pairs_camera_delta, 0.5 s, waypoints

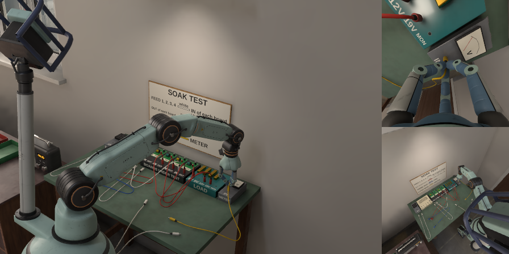R 173 254 1831, -2 89 46, 100 6 -7, 1, tips 0 -6 146, 8 6 146, -8 5 147. Base. Camera 1131, 3 -89 -45

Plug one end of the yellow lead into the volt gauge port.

position x=-1 y=+13 z=+5 rotation rx=-0.5 ry=-0.2 rz=+0.4 grip=-1 thumb thumb_x=+0 thumb_y=+1 thumb_z=+1 index index_x=-8 index_y=-9 index_z=-4 middle middle_x=+3 middle_y=-2 middle_z=-2 | base forward=+0 left=+0 turn_left=+0.0
